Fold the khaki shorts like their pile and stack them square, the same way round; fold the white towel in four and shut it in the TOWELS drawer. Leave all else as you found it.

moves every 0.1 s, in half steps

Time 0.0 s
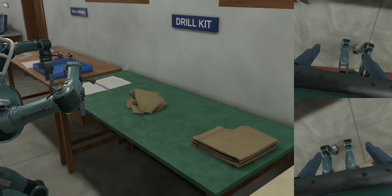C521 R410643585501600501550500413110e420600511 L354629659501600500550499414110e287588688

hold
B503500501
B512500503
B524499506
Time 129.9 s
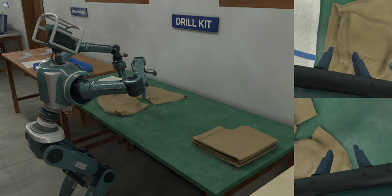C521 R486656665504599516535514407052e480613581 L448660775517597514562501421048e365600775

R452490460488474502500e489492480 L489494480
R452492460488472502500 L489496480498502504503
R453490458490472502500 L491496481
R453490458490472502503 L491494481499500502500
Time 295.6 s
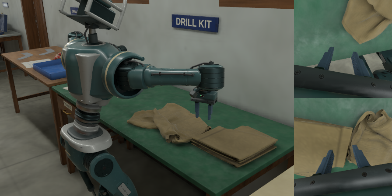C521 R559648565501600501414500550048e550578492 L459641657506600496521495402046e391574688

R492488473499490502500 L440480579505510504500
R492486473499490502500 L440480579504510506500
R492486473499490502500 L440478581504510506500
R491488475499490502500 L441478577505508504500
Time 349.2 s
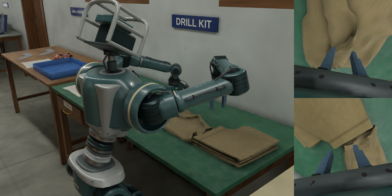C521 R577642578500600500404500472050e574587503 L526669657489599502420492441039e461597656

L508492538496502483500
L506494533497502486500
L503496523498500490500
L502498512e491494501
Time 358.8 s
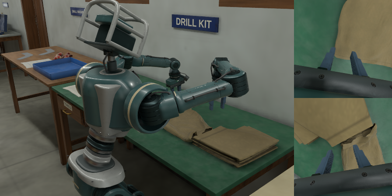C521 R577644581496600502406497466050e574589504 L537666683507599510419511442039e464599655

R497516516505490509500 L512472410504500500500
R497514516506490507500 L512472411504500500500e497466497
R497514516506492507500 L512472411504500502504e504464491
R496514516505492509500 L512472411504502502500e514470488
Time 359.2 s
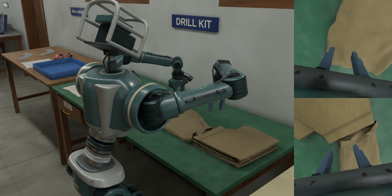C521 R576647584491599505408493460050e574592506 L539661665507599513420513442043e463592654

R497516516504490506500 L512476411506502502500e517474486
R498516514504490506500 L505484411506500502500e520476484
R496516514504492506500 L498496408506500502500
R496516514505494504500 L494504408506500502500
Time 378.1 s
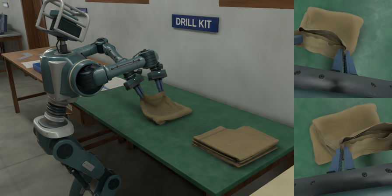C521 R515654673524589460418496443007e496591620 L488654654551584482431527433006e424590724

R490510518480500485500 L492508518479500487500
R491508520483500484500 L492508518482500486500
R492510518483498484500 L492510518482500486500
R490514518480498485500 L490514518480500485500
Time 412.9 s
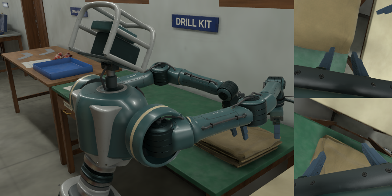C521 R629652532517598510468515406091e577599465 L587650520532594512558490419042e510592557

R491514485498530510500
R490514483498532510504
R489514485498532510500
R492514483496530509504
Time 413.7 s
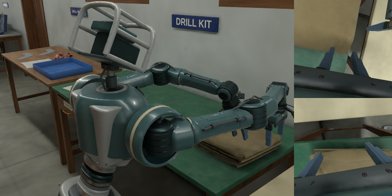C521 R625658525504600501428504431107e577602465 L587650520532594512558490419042e510592557

R492510488497524507500
R495506491498518506500
hold
R498502499
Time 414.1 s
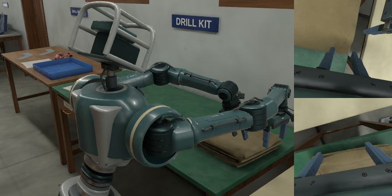C521 R624659523500600500419500442107e577603465 L587650520532594512558490419042e510592557

R500500500500500500500
hold
R500500500
R500502500
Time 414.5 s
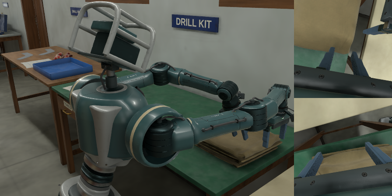C521 R624660523500600500419499442107e577603465 L587650520532594512558490419042e510592557

R500512500
R500524500
R499540502
R497550501
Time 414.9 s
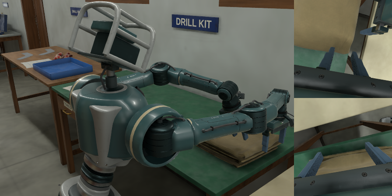C521 R624666523500600500419499442107e577605465 L587650520532594512558490419042e510592557

R497556501
R498554504503500499500
R495542507
R492528508
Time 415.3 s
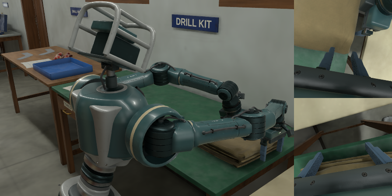C521 R623676524500600501419500442107e577611465 L587650520532594512558490419042e510592557

R495512507
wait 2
R500500500
R499500502
R498500506
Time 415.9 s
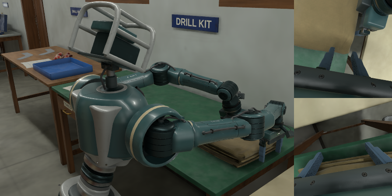C521 R622677525500600501419500442107e577612466 L587650520532594512558490419042e510592557

R495500507
R494500508
R494500508
R493500510
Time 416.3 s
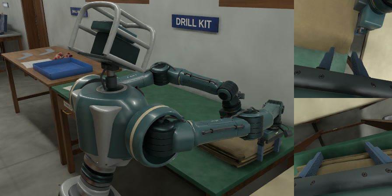C521 R621677527500600501419500442107e576612467 L587650520532594512558490419042e510592557

R493500510
R491500511
R490500513
R490500513
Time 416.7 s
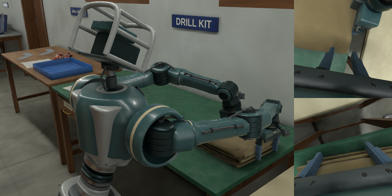C521 R620677529500600500418500442108e576612469 L587650520532594512558490419042e510592556

R491500511
R491500511
R491500511
R492500509
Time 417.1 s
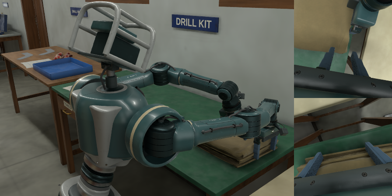C521 R619677531500600500419500442108e575612470 L587650520532594512558490419042e510592557

hold
R496500505
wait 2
R506496492497498501500
R513486479497498501497
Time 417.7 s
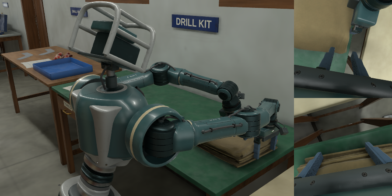C521 R619677530500600500419500441107e575612470 L587650520532594512558490419042e510592557

R514460478
R506434485502500501493
R501422492
R496422494500500500487
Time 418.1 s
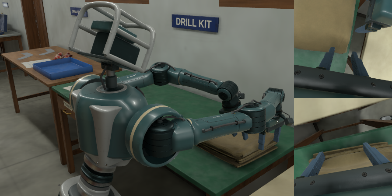C521 R620662527500600500419500441093e577605466 L587649520532594512558490419042e510592557

R483428499
R465432505500500500483
R458434506e503458484
R458438506499500502490
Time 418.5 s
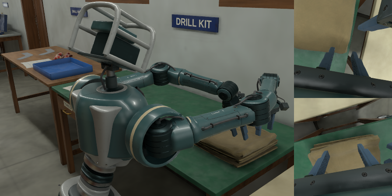C521 R613647527500600500419500441068e578597462 L587650520532594512558490419042e510592557

R467450506
R476464505
R488480503
hold
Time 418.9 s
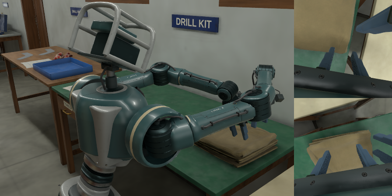C521 R609641528500600500419499441066e577592460 L587649520532594512558490419042e510592556

hold
hold
B500501500
B500504500
B500509500
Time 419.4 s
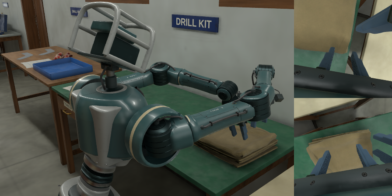C521 R608641529499600500419499441066e577592461 L587650520532594512558490419042e510592557

B500513500
B500517500
B500521500
B500525500
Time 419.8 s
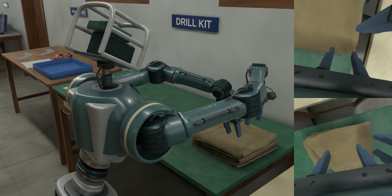C521 R604641536499600500419499441066e573592467 L582650527532594512558490419042e505592563

B500529500
B500531500
B500533499
B500535499
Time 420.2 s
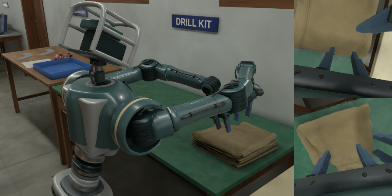C521 R596641547499600500419499441066e565592478 L574650538532594512558490419042e498592574

B500536500
B500537500
B500538500
B500537500
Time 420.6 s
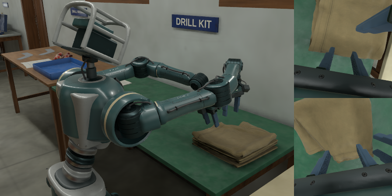C521 R586641560499600500419499441066e556592491 L564650552532594512558490419042e488592587

B500536500
B500535499
B500533499
B500530500
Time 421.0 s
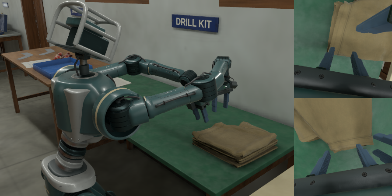C521 R577641572499600500419499441066e547592503 L556649564532594511558490419042e479592599

B500527500
B500524500
B500521500
B500517500
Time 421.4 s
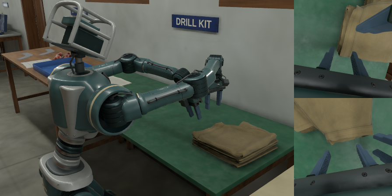C521 R571641580499600500419499441066e540592512 L550649572532594512558490419042e473592608

B500513500
B500508500
hold
hold
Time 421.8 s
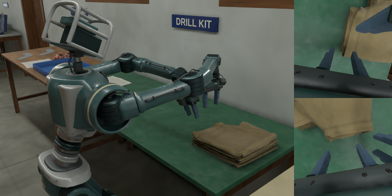C521 R570641583499600500419499441066e538592515 L548649574532594511558490419042e471592611

hold
hold
hold
hold
B500501500
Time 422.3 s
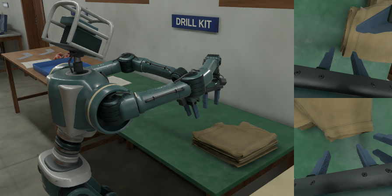C521 R570641583499600500419499441066e538592515 L548650574532594512558490419042e471592611

B500503500
B500504500
B500506500
B500508500
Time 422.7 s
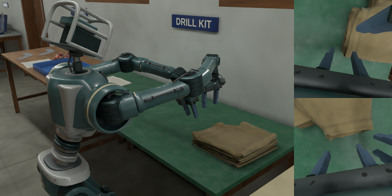C521 R569641584499600500419499441066e537592516 L547650576532594512558490419042e470592613

B500509500
B500510500
B500512500
B500514499
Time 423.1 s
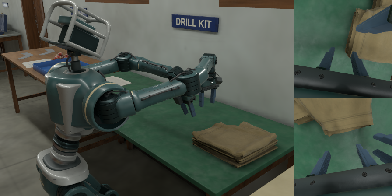C521 R566641587499600500419499441066e535592520 L545650579532594512558490419042e467592616

B500515499
B500517500
B500518500
B500519500
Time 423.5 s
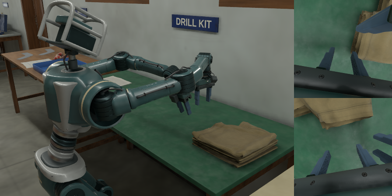C521 R562641594499600500419499441066e530592526 L540650586532594511558490419042e463592622

B500520500
B500522500
B500524499
B500525499
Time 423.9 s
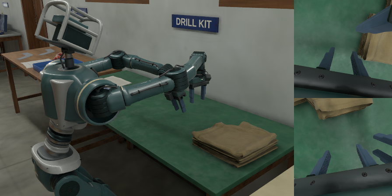C521 R556641602499600500419499442066e525592533 L534650594532594511558490419042e458592630

B500526500
B500527500
B500528499
B500530499
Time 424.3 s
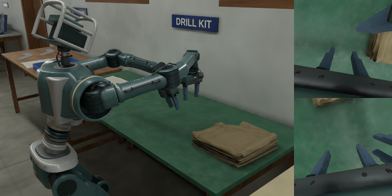C521 R549641612499600500419499442066e518592543 L528650603532594511558490419042e451592639

B500531500
B500532500
B500532499
B500533499
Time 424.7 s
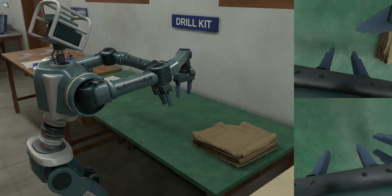C521 R541641623499600500419499442066e510592554 L519650615532594511558490419042e443592651

B500534500
B500535500
B500536499
B500537499
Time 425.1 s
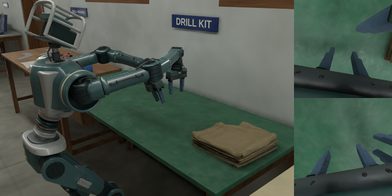C521 R532641635499600500419499442066e501592566 L511650627532594511558490419042e435592663

B500538500
B500538500
B500538499
B500539499
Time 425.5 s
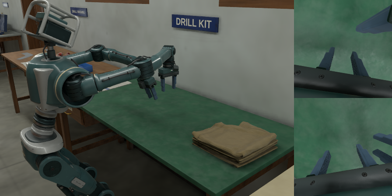C521 R524641647499600500419499442066e492592580 L502650639532594511558490419042e425592677

B500540499
B500540499
B500540500
B500540500
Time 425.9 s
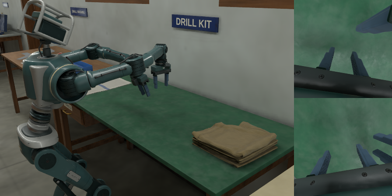C521 R513641663499600500418499442066e481592594 L491650655532594511557490419042e415592691

B500541499
B500541499
B500541499
B500541500
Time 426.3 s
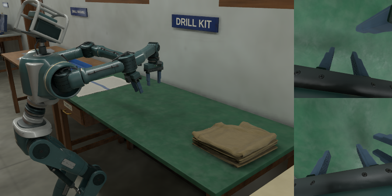C521 R503641678499600500418499442066e471592609 L481650669532594511557490419042e405592706

B500541500
B500541499
B500540499
B500540499
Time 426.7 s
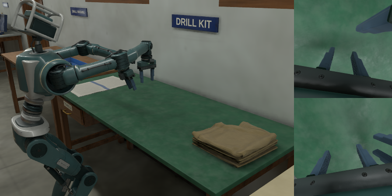C521 R492641692499600500418499443066e461592623 L471650684532594511557490418042e395592720

B500540500
B500540500
B500540499
B500539499
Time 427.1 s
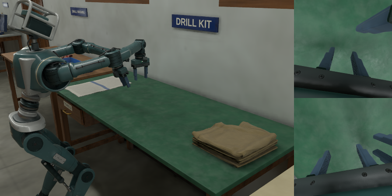C521 R483641706499600500418499443066e451592637 L461650698532594511557490418042e385592735

B500538499
B500537500
B500537500
B500537499
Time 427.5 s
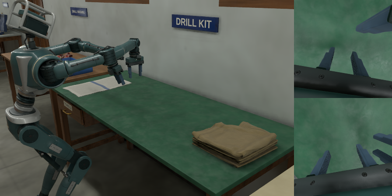C521 R473641720499600500418499443066e442592651 L452650712532594511557490418042e376592748

B500536499
B500535499
B500534500
B500533500
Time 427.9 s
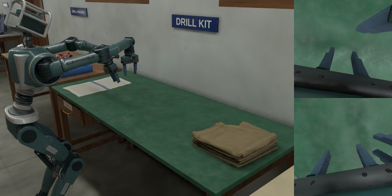C521 R465641732499600500418499443066e433592664 L443650724532594511557490418042e367592761

B500532500
B500531499
B500530499
B500529499
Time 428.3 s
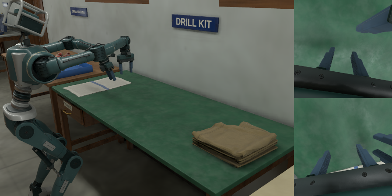C521 R457641743499600500418499443066e425592675 L436650735532594511556490418042e360592772

B500528500
B500527500
B500525500
B500524499
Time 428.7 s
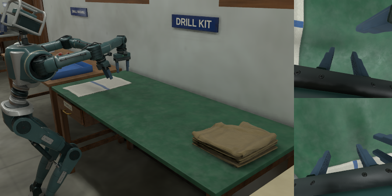C521 R451641752499600500418499443066e418592684 L429649744533594511556490418042e353592782

B500523499
B500522500
B500520500
B500518500
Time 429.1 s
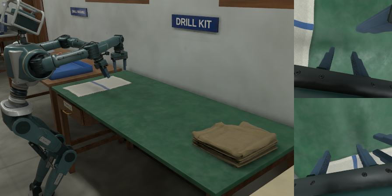C521 R446641760499600500418499443066e413592692 L424649752533594511556490418042e348592790

B500517500
B500516500
B500515499
B500513499
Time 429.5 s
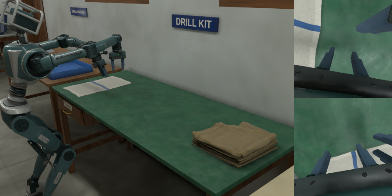C521 R442641765499600500418499443066e409592698 L420650757533594511556490418042e344592796

B500511500
B500510500
B500508500
B500507500
